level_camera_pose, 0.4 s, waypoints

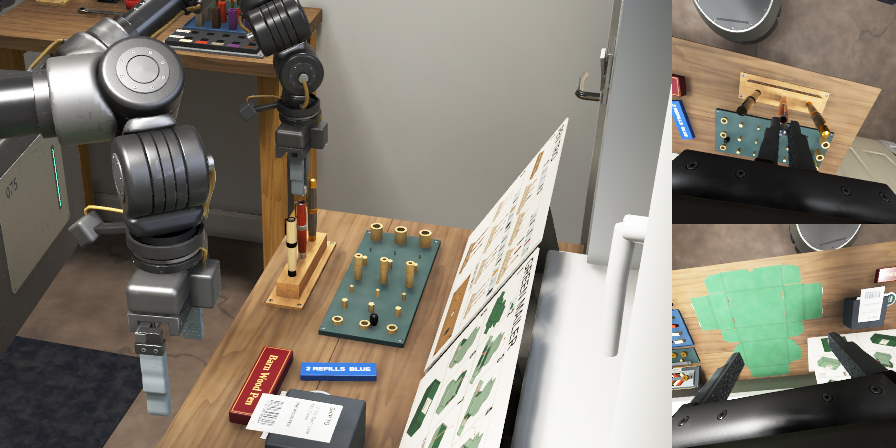R -150 639 837, 0 100 0, 14 0 99, 110. L -56 845 1593, 0 100 0, 26 0 97, 12. Base. Camera 1022, 0 50 87, 100 -1 0
R462660459500600500514500599110 L486711648500600500526500597012 B500500500

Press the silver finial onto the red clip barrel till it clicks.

L485713648500600500526500597000
